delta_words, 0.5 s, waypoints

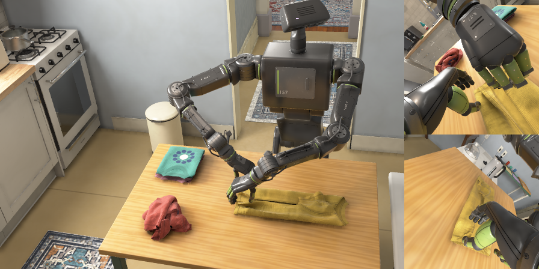R 67 1285 1514, 1 100 0, 96 -1 -29, 46, tips 15 16 124, 21 77 125, 4 77 125, -12 78 122, -28 80 109. L 46 1283 1404, 0 100 2, 96 1 -29, 46, tips 15 -17 125, 21 -77 125, 4 -77 125, -12 -78 122, -27 -80 109. Base. Camera 1352, -5 56 82, 100 9 0

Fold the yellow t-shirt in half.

R right 5 near 5 tipaway 0 close 1t500500500i500501500r500500500l500500500 L right 5 down 1 near 5 tipaway 0 open 1t500500500m500500500r500500500l500500500 B500500501
